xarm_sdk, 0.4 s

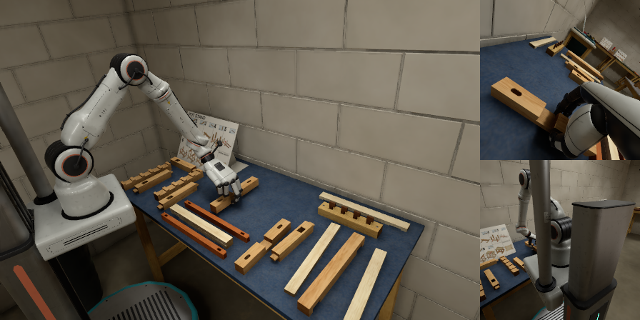R 596 -42 34, 2 -1 -100, 23 -97 1, 34, tips 21 39 176, 33 94 177, 9 94 177, -14 60 80, -31 60 72. Base. Camera 96 -1011 804, 45 76 -47, 83 -55 -10
arm.set_servo_cartesian([596.0, -42.5, 34.2, 179.4, -1.2, 13.3])
arm.set_gripper_position(210)
arm.move_thumb(21.4, 39.5, 175.7)
arm.move_index(33.1, 94.5, 177.4)
arm.move_middle(8.8, 94.4, 176.9)
arm.move_ring(-14.0, 60.0, 79.6)
arm.move_little(-31.2, 59.7, 72.4)
base.move(0.0, 0.0, 0.0)

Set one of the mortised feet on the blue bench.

arm.set_servo_cartesian([596.7, -42.5, 23.8, 179.1, -2.6, 13.6])
arm.set_gripper_position(120)
arm.move_thumb(24.6, 73.3, 163.8)
arm.move_index(30.9, 76.7, 172.2)
arm.move_middle(8.1, 77.8, 170.8)
arm.move_ring(-14.1, 60.3, 79.2)
arm.move_little(-30.7, 59.7, 72.5)
